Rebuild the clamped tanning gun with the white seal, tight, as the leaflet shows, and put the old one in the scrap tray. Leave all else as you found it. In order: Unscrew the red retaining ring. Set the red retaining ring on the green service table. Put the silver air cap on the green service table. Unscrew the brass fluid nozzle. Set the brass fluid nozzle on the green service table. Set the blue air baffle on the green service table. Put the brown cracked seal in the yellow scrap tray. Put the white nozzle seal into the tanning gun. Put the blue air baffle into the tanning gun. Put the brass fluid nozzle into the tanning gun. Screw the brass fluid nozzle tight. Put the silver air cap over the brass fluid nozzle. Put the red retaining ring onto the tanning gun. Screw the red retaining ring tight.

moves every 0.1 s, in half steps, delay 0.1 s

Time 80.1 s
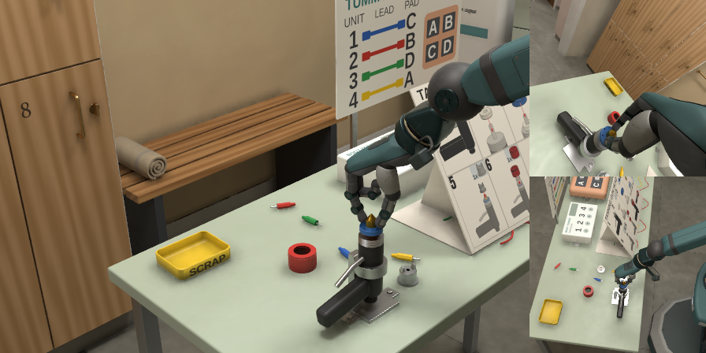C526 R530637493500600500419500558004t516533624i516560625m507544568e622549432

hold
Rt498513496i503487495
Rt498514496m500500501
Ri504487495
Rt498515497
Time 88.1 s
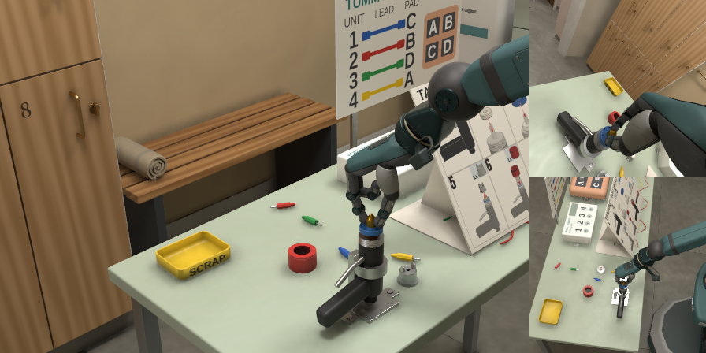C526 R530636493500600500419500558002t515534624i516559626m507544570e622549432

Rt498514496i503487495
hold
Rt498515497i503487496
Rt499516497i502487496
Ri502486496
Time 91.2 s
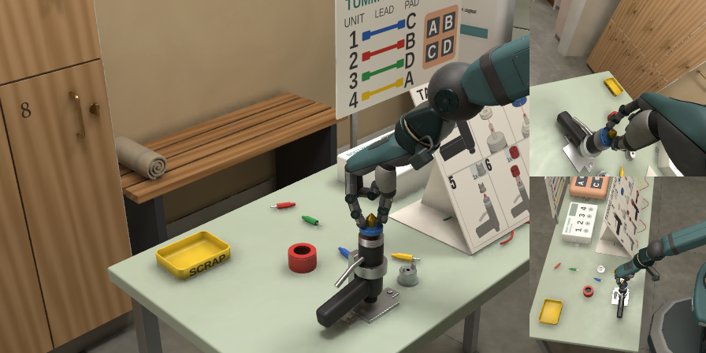C526 R530637493500600500419500558000t502536625i527556626m507544570e622549432

Rt512495500i489505500
Rt508501499i493499499
Rt504508498i498491498
Rt502514497i502485497
Rt498513497i502486497
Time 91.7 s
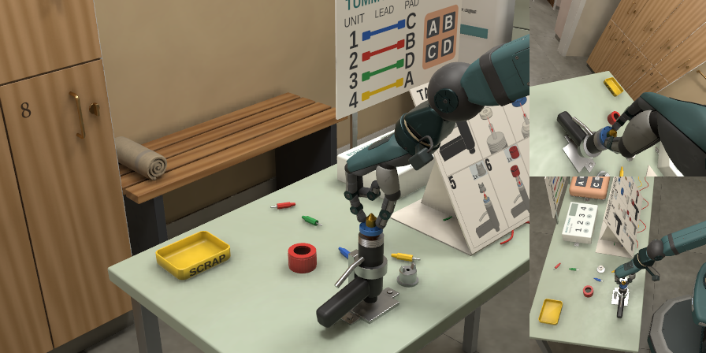C526 R530637493500600500419500558007t515531624i515562625m507544570e622549432

hold
Rt498513497i502488496
Ri503487495
Rt498514496i504487495
Rt498515496
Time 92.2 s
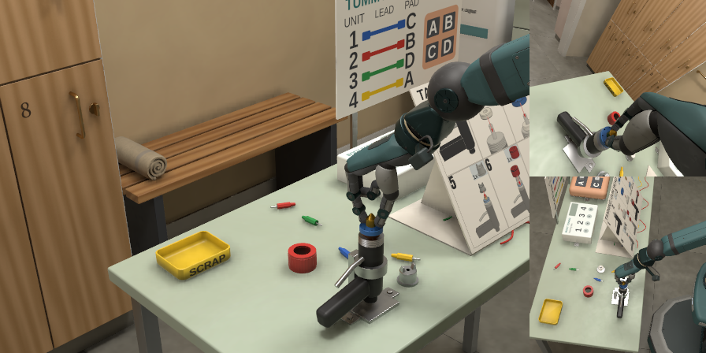C526 R530636493500600500419500558002t514534625i516558626m507544570e622549432

Ri503487495
Rt500516497i502487496
Ri501486496
Rt496503500i502497500
Rt495500500i503500500
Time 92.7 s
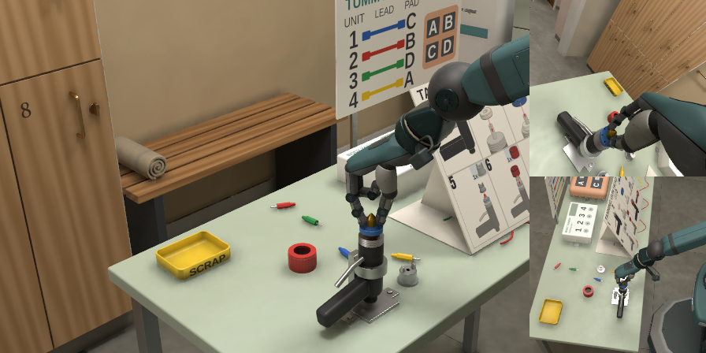C526 R530636493500600500419500558000t507537625i524556626m507544570e622549432

Rt495498499i504502499
Rt498497499i502503499
Rt504494500i497506500
Rt510493500i492507500
Rt513494500i489505500
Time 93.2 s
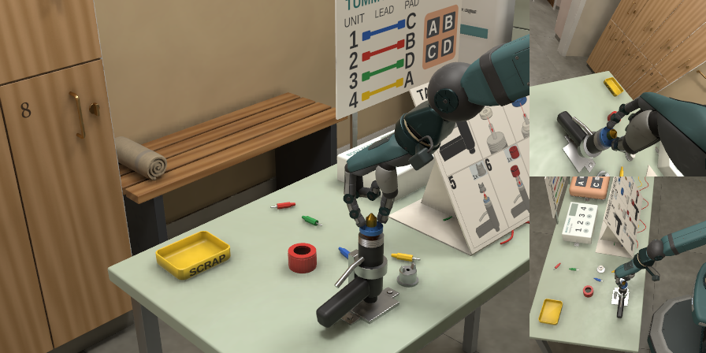C526 R530637493500600500419500558000t502536624i527557625m507544570e622549432

Rt510499500i492501500
Rt505505499i496494499
Rt502512498i500487498
Rt501515497i502485497
Rt498513497i502487496
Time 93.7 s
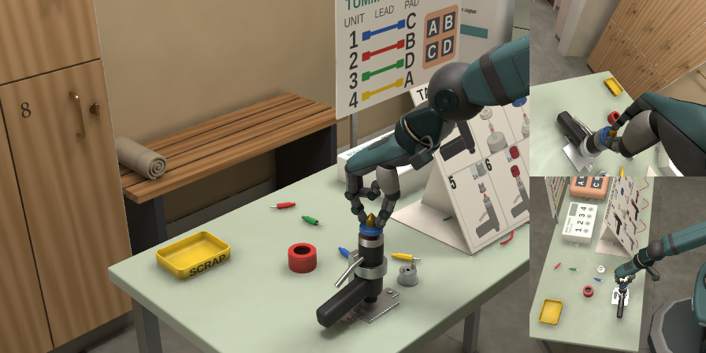C526 R530637493500600500419500558004t516533624i516559625m507544570e622549432

hold
Rt498513496i503488495
Rt498514496i503487495
Ri504487496
Rt499515497
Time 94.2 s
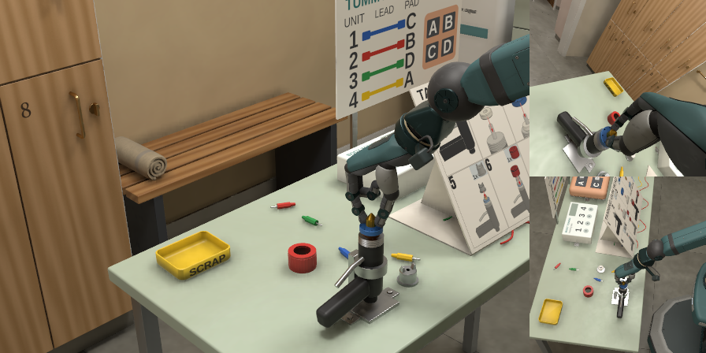C526 R530636493500600500419500558002t513534625i518558625m507544570e622549432

Rt499515497i502486496
Rt501515497
Rt502515497i500486495
Rt496502499i504499499
Rt494500499i505501499
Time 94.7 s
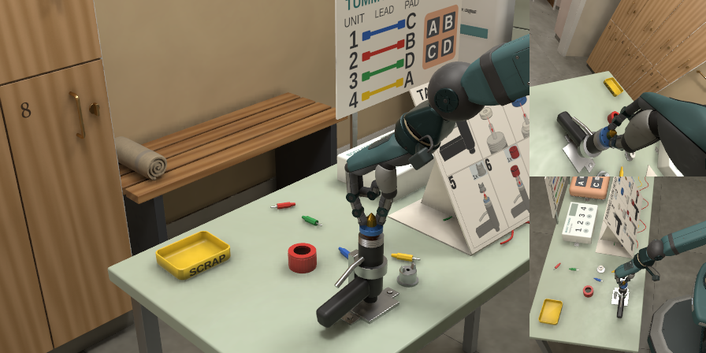C526 R530636493500600500419500558000t508536625i523556626m507544570e622549432

Rt495498500i503503500
Rt500495500i499505500
Rt507493500i493506500
Rt512493500i489506500
Rt512496500i490503500
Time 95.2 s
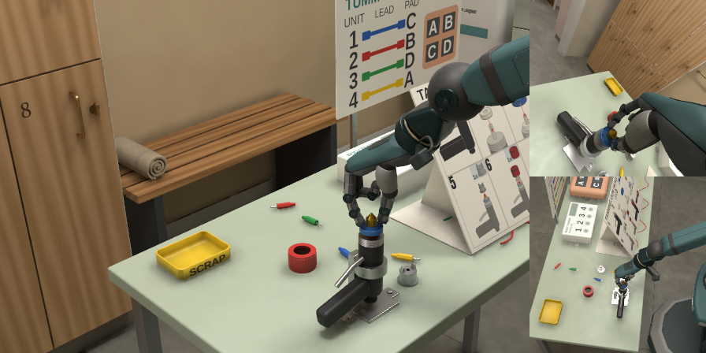C526 R530637493500600500419500558003t504534624i525560625m507544570e622549432

Rt508502499i495497499
Rt503510498i499490498
Rt501515497i501486497
Rt498513497i502487497
hold
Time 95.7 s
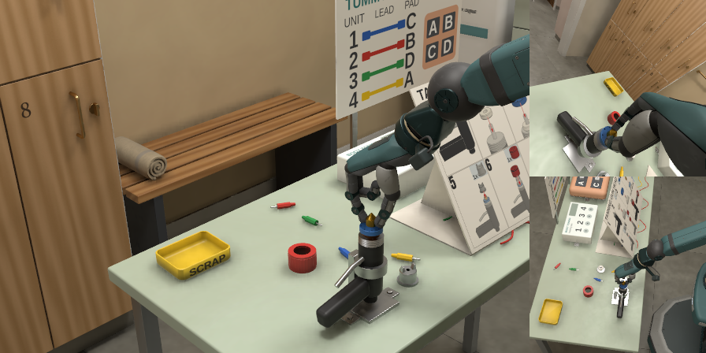C526 R530637493500600500419500558003t516533624i516559625m507544570e622549432

Rt498513497
Ri503487496
Rt498514497i504487496
Rt498515496
Ri503486495
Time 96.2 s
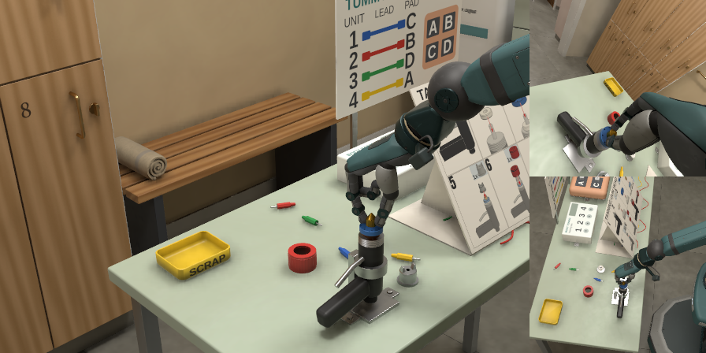C526 R530636493500600500419500558002t513534625i518558626m507544570e622549432

Rt500515497
Rt502515497
Rt497502500i502498500
Rt496500500i504501500
Rt495498500i504502500
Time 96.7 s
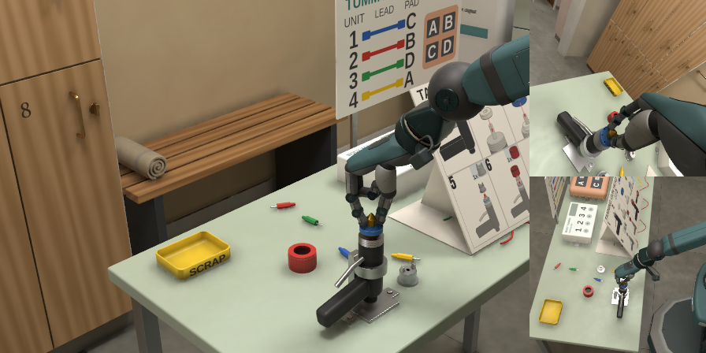C526 R530636493500600500419500558000t506538625i524556625m507544570e622549432

Rt498496500i501503500
Rt505494500i496506500
Rt510493500i490506500
Rt513495500i489505500
Rt509500499i492500499
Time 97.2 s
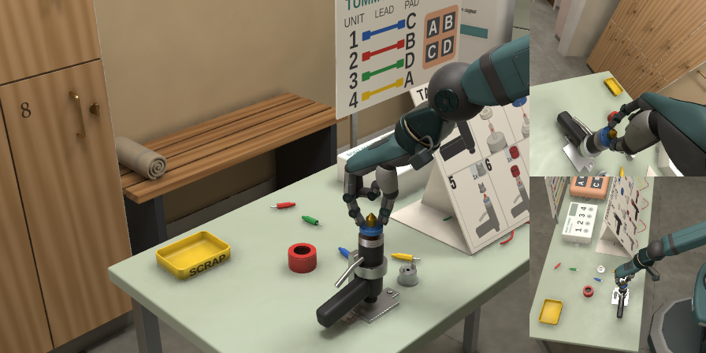C526 R530637493500600500419500558005t507532625i523561625m507544570e622549432

Rt505507498i498493498
Rt502513497i501487497
Rt501514497i502486497
Rt498512497
Rt498512497i502488496
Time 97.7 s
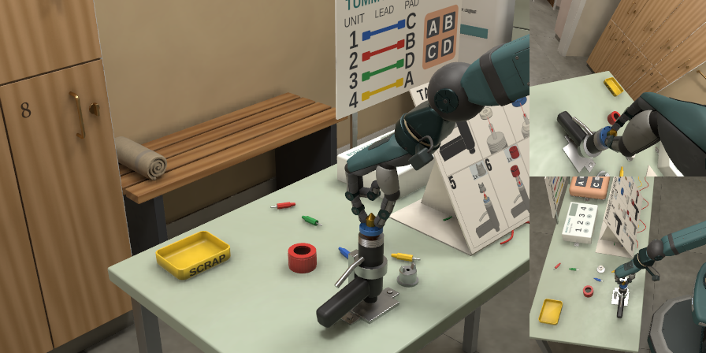C526 R530637493500600500419500558003t516534624i516559625m507544570e622549432

Rt498513497i503488496
Rt498514497i503487496
Ri503487496
Rt499515497i503487496
Rt499516497i502486496
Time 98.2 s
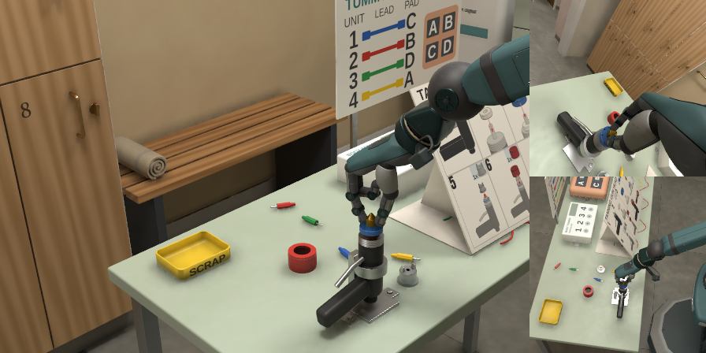C526 R530636493500600500419500558002t512534625i519558626m507544570e622549432

Ri501486496
hold
Rt496501499i504499499
Rt495499499i505502499
Rt496497499i503503499
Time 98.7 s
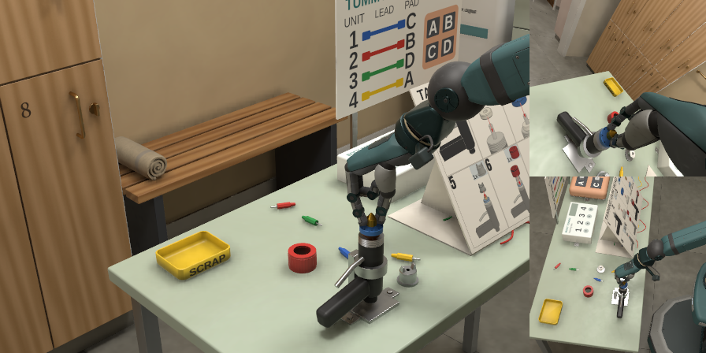C526 R530636493500600500419500558000t506538625i524555626m507544570e622549432

Rt501494500i498506500
Rt508493500i492507500
Rt513494500i489506500
Rt511498500i491502500
Rt507504499i496495499
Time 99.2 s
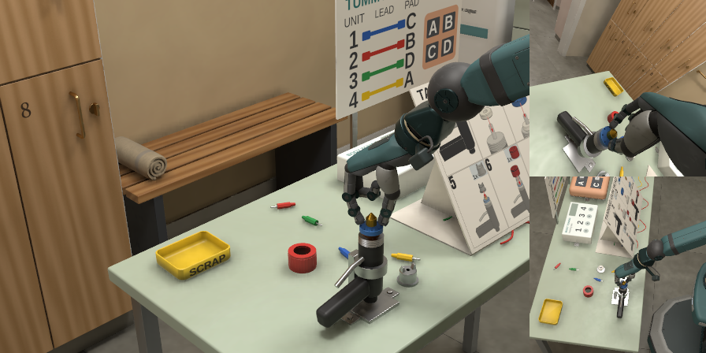C526 R530637493500600500419500558006t507532624i522562625m507544570e622549432

Rt503511498i500488498
Rt501514497i502485497
Rt498513497i502487497
hold
Rt498513497i502488496
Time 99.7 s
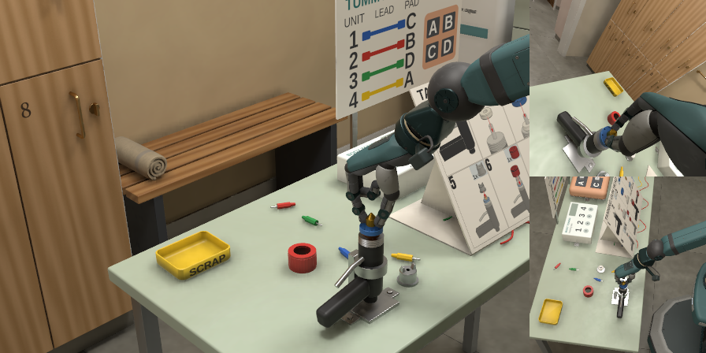C526 R530636493500600500419500558003t515534624i516558626m507544570e622549432

Rt498513496i503487495
Rt498514496
Rt498515496i503487495
Rt499515497i502487496
Rt501516497i502487496
